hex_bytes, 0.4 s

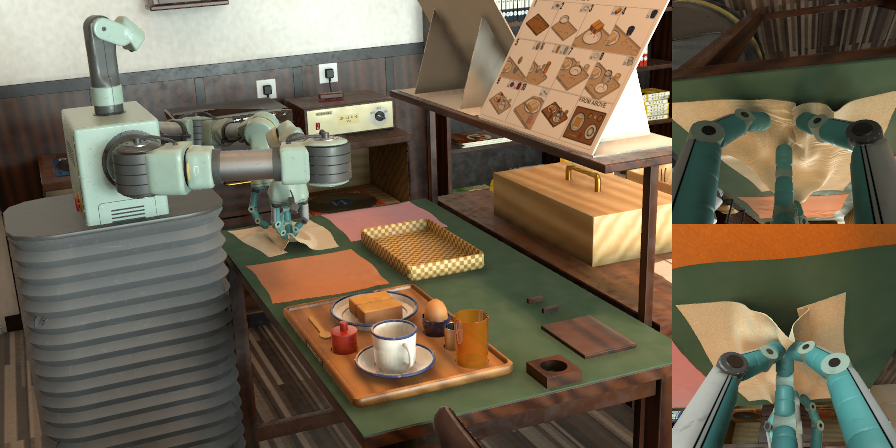R -150 657 2066, -5 97 26, -94 -13 31, 0, tips 0 -7 148, 7 6 148, -4 3 147. L -201 686 2230, 6 97 -25, 74 13 67, 32, tips 0 22 145, 20 -12 145, -23 -13 147. Base. Camera 702, -2 30 95, 100 6 0

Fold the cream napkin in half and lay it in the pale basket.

800800800800800800FFF8008008008008008008008008007F88038018008008008CA80087E80286D7C8802800800800800800800
